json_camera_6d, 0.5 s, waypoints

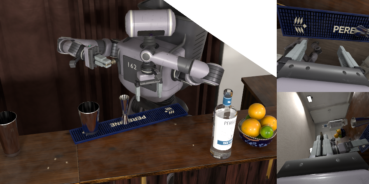R -135 -124 1699, 73 35 -59, 2 85 53, 8. L 47 19 1817, 2 89 46, -95 15 -25, 93. Camera 1061, -1 -85 -53
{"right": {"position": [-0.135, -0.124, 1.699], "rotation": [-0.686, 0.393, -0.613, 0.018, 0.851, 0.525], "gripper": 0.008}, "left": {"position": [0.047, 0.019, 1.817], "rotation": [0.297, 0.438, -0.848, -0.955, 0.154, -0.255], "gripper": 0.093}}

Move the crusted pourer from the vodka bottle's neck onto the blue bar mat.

{"right": {"position": [-0.135, -0.124, 1.699], "rotation": [-0.685, 0.393, -0.613, 0.018, 0.851, 0.525], "gripper": 0.000}, "left": {"position": [0.033, 0.018, 1.832], "rotation": [0.371, 0.487, -0.791, -0.929, 0.211, -0.306], "gripper": 0.093}}
